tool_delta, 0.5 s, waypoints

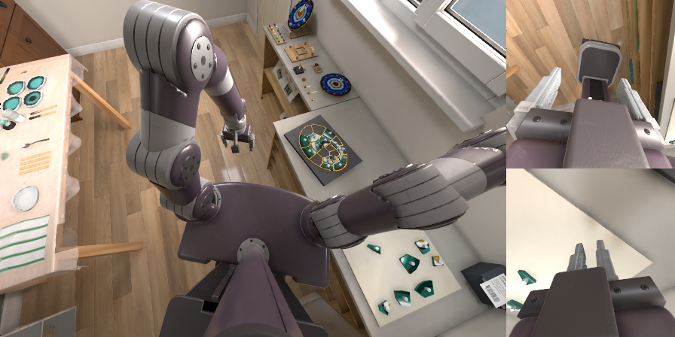R 528 747 171, -1 100 0, 43 0 90, 21. L -59 622 345, 0 100 0, 99 0 -17, 94. Base. Camera 1587, 0 93 36, 100 0 0

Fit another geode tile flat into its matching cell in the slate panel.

R316434500503492566500 L500500500500500500500 B500500500
